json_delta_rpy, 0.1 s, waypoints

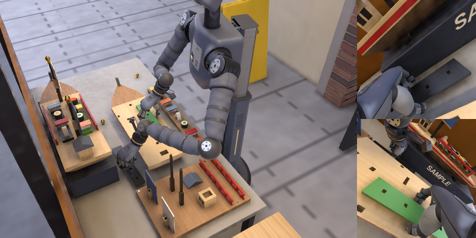R 369 35 66, 1 -1 -100, 98 22 1, 57, tips 15 11 124, 24 82 125, 7 83 125, -10 40 66, -21 39 59. L 530 248 3, 0 0 -100, -96 -28 0, 31, tips 15 -14 125, 15 -76 126, 7 -43 74, -10 -41 66, -22 -39 60. Base. Camera 564 1299 1205, -19 -72 -67, -96 27 -1

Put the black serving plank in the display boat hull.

{"right": {"position": {"x": -0.6, "y": -0.1, "z": 0.0}, "rotation": {"roll": 0.5, "pitch": 0.1, "yaw": 0.0}, "thumb": {"thumb_x": 0.2, "thumb_y": 0.1, "thumb_z": 0.0}, "index": {"index_x": 0.0, "index_y": -0.7, "index_z": 0.0}, "middle": {"middle_x": -0.1, "middle_y": -0.7, "middle_z": 0.0}, "ring": {"ring_x": 0.0, "ring_y": -0.3, "ring_z": -0.4}, "little": {"little_x": 0.2, "little_y": 0.9, "little_z": 0.8}}, "left": {"position": {"x": -0.3, "y": -0.1, "z": 0.3}, "grip": 0.15, "thumb": {"thumb_x": 0.9, "thumb_y": -18.9, "thumb_z": -3.9}, "index": {"index_x": 1.9, "index_y": 18.5, "index_z": -3.9}, "middle": {"middle_x": 0.0, "middle_y": 0.0, "middle_z": -2.9}, "ring": {"ring_x": 0.0, "ring_y": 0.0, "ring_z": -2.9}, "little": {"little_x": 1.0, "little_y": 0.0, "little_z": -2.9}}, "base": {"forward": 0.0, "left": 0.0, "turn_left": 0.1}}
